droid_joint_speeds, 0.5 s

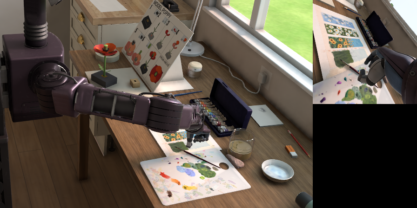R joints 99 45 -124 99 72 -27 31, 543 -138 51, 0 1 -100, 81 58 0, 9, tips 15 24 90, 15 54 92, 5 37 62, -8 34 55, -18 33 50. Torso joints 571. Base. Camera -155 -1288 992, 37 78 -51, 92 -37 10

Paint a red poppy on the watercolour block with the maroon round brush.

[-0.14, 0.00, 0.07, -0.12, 0.05, 0.04, -0.15, 0.89, 0.000, 0.000, 0.000, 0.000, 0.001, -0.002, 0.000, 0.000, 0.000, 0.000, 0.000, 0.000, 0.000, 0.000, 0.000, 0.000, 0.000, 0.000, 0.000]
